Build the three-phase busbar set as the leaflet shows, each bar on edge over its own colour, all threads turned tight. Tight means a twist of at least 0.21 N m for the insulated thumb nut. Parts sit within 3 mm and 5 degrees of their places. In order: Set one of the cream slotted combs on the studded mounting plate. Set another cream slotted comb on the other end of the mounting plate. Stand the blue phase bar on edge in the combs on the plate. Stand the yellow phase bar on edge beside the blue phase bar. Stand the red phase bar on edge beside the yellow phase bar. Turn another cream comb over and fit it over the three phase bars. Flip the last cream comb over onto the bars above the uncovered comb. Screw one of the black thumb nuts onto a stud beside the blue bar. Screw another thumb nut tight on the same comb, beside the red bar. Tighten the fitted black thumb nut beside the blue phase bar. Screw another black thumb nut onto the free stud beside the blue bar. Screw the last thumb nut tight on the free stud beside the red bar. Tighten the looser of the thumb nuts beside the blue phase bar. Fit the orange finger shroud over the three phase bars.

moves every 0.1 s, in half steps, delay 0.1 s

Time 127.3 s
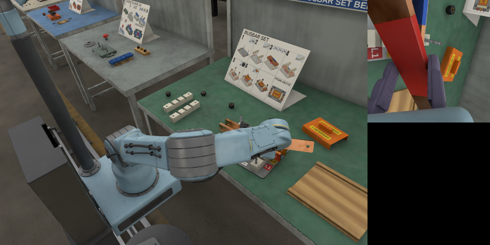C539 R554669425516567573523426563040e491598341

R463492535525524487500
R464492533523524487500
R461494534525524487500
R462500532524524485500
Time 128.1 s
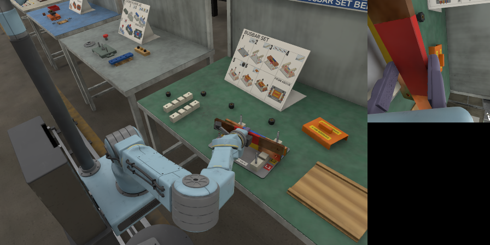C539 R538678439555530577521405523040e493628328

R485550511508506494500
R493526503
R498506502
R498496500
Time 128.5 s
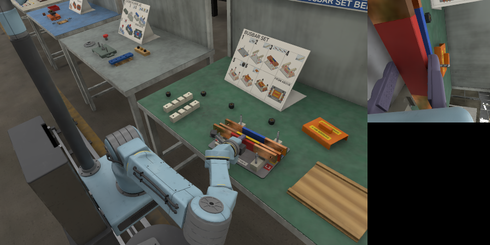C539 R536685441558527577519404519040e495641327

hold
R498496500500502500500
R498504498
R499510496500504498500
R499514496
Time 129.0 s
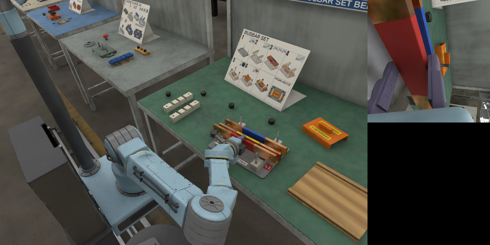C539 R536686441559527576519404519040e495641327

R498512500
R498506500502500500500
hold
hold
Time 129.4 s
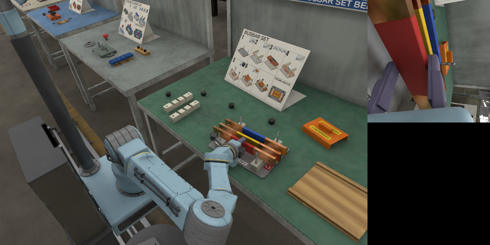C539 R536689440560526575519404518040e495645327

hold
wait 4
R500498500500500500511
hold
R500496500
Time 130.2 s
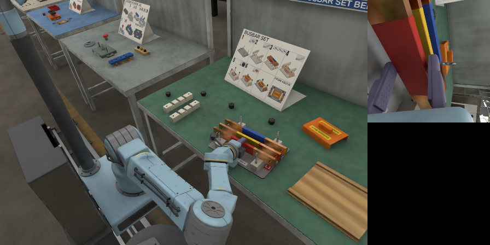C539 R536688440560526575519404518052e495644327

hold
hold
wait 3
R500502500
hold
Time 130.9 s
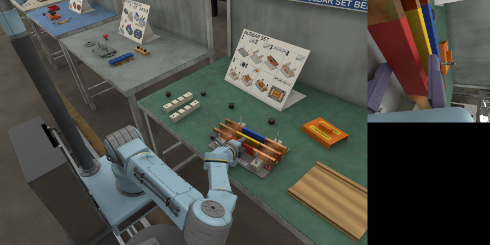C539 R536688440560526575519404518052e495644327

hold
hold
R492498490487500511500
R484494480474498523500
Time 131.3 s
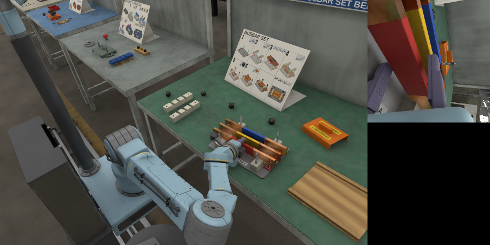C539 R536689440560528575520404519052e495645327

R482482481474498523500
R489468485480500516500
R495438493490500508500
R500414500495498503500
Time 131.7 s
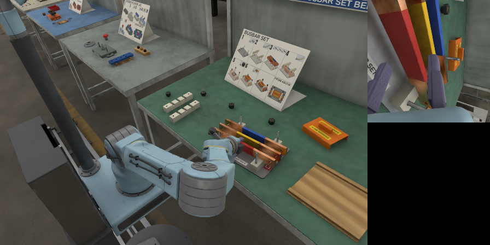C539 R533681436554548569533413535052e493611335

R512428511494494501500
R521454523490488500500
R507476549481478502500
R481490567473470502500
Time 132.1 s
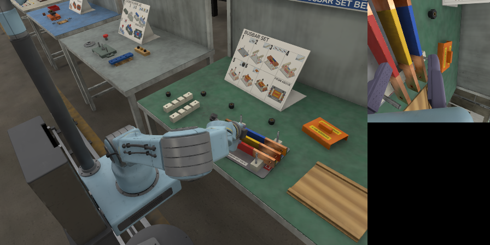C539 R535669442547555569530416546052e489592345

R456496584467464499500
R443498588466464496500
R436500590466466494500
R435502586469468493500
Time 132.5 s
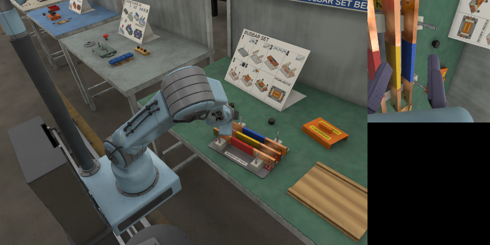C539 R525669458533569565515428568052e491578366

R440508576471470491500e485450628
R443516569475474492500e488468614
R446522566476476490500e489478610
R445522563476478488500e488484608
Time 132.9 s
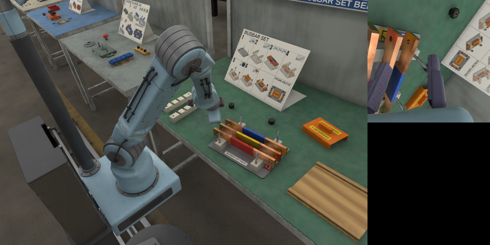C539 R511672475525580555492445583052e488565401

R445524561478478489500e485490603
R443526561478478487500e483496601
R439526562479478485500e484502599
R435526561480476481500e487508595
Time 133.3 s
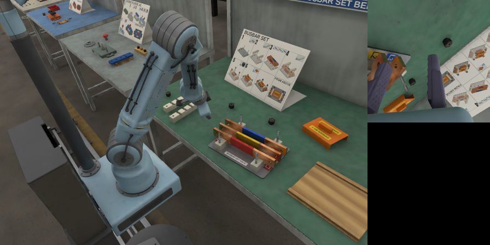C539 R498677488525585546473461588052e484564422

R428530564478474479500e494522597
R421534566479474477500e496530600
R424532563481476475500e485532603
R427532561483476474500e469532608
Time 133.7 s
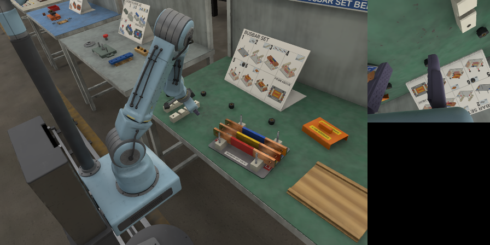C539 R482684502533586539451481585052e482570443

R428532566486476472500e458536612
R435532561488478473500e456540603
R456532548492486480500e470538579
R479528530496492489500e487532550
